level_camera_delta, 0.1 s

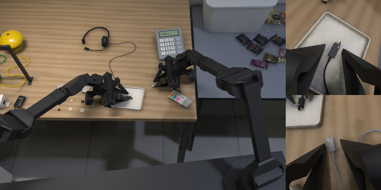R 4 1005 708, -66 75 -6, -8 1 100, 25. L -125 1003 645, 67 73 8, 15 -3 -99, 29. Camera 1021, -5 84 54, 100 5 0

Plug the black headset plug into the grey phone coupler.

R500501500500500500500 L500503499500500500500
